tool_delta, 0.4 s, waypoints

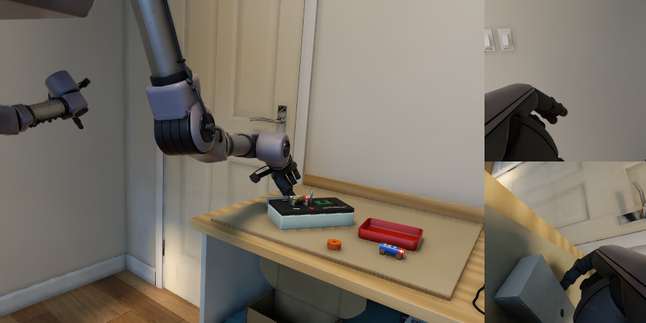R 161 313 1072, 53 83 14, -16 -6 98, 42, tips 15 6 124, 24 83 126, 5 44 67, -11 41 60, -27 39 54. L -587 146 1309, 9 78 62, 87 24 -44, 96, tips 15 12 123, 26 -105 124, 5 -106 125, -16 -106 122, -40 -102 103. Base. Camera 1151, 1 20 98, 100 -5 0

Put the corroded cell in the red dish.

R478477457500501502495t500504500i500499500m500500507r500499506l500499504 L500500500 B500500500
